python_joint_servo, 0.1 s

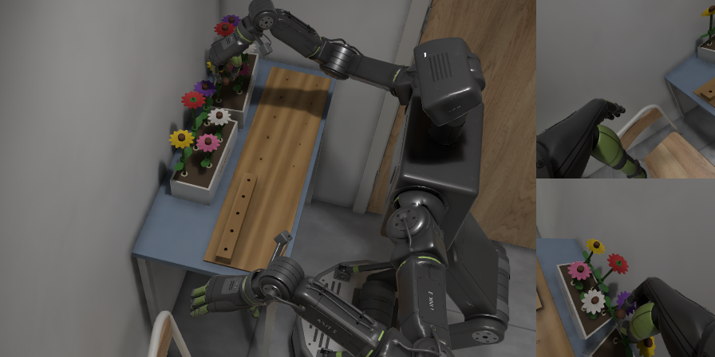R joints 64 31 -27 86 54 -96 -2, 587 -222 1035, 0 -4 -100, 87 50 -2, 7, tips 15 30 124, 16 59 126, 7 45 64, -10 41 57, -22 42 52. L joints 54 104 -38 116 93 -67 19, 382 448 1071, 0 0 -100, -100 0 0, 96, tips 15 12 123, 21 -106 124, 4 -106 125, -13 -107 122, -28 -104 102. Torso joints 395. Base. Camera 221 992 2254, 11 -60 -80, -97 -25 5
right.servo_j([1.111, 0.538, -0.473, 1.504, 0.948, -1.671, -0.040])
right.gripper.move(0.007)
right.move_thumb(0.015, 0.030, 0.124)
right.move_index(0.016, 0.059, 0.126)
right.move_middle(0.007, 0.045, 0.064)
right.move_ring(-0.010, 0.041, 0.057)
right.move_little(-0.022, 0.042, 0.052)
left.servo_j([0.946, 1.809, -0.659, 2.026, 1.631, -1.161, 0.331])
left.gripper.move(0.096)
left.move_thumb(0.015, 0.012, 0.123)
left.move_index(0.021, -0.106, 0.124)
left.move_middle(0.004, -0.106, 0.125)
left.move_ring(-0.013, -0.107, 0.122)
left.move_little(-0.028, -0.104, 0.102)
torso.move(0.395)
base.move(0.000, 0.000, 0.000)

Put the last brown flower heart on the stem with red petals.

right.servo_j([1.229, 0.418, -0.533, 1.368, 0.895, -1.664, -0.022])
right.gripper.move(0.000)
right.move_thumb(0.016, 0.039, 0.122)
right.move_index(0.017, 0.052, 0.124)
right.move_ring(-0.011, 0.042, 0.057)
right.move_little(-0.021, 0.041, 0.053)
left.servo_j([0.947, 1.810, -0.661, 2.027, 1.633, -1.160, 0.330])
